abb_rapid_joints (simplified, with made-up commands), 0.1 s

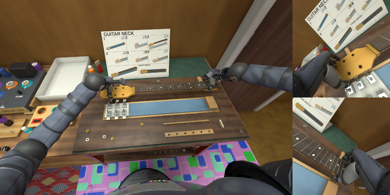R joints 93 74 -119 99 53 -35 53, 544 -428 952, 1 0 -100, 100 -8 1, 31, tips 15 14 124, 15 76 125, 6 45 63, -10 41 57, -21 41 51. L joints 38 24 -47 99 19 -80 43, 582 108 945, 0 1 -100, -100 8 0, 49, tips 15 -3 125, 15 -89 125, 7 -45 63, -10 -42 57, -22 -42 51. Torso joints 789. Base. Head -9 54. Camera 123 -12 1492, 58 -9 -81, -16 -99 0
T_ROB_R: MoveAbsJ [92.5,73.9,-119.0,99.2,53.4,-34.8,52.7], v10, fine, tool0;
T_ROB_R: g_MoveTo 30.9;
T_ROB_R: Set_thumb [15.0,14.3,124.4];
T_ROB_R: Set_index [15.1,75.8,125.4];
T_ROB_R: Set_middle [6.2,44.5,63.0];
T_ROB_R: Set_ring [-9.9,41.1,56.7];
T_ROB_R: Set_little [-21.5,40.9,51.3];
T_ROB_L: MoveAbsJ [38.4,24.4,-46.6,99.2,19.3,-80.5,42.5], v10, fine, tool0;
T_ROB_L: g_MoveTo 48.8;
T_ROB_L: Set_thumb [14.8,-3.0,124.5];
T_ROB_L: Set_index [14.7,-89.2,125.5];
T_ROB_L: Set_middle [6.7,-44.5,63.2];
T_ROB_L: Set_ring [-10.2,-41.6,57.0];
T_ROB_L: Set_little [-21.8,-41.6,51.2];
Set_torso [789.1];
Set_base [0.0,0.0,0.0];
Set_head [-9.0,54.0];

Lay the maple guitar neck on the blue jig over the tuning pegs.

T_ROB_R: MoveAbsJ [91.7,80.5,-118.3,107.4,48.5,-36.9,54.8], v400, fine, tool0;
T_ROB_R: g_MoveTo 15.6;
T_ROB_R: Set_thumb [17.1,44.7,117.3];
T_ROB_R: Set_index [18.7,46.7,117.3];
T_ROB_R: Set_middle [6.2,44.9,62.6];
T_ROB_R: Set_ring [-10.4,41.5,56.4];
T_ROB_R: Set_little [-21.3,41.5,51.1];
T_ROB_L: MoveAbsJ [34.1,27.3,-46.5,108.1,17.9,-84.1,45.3], v400, fine, tool0;
T_ROB_L: g_MoveTo 33.6;
T_ROB_L: Set_thumb [17.0,-34.5,121.5];
T_ROB_L: Set_index [17.9,-58.5,122.4];
T_ROB_L: Set_middle [6.7,-44.6,63.0];
T_ROB_L: Set_ring [-10.5,-41.8,56.8];
T_ROB_L: Set_little [-21.1,-40.8,51.6];
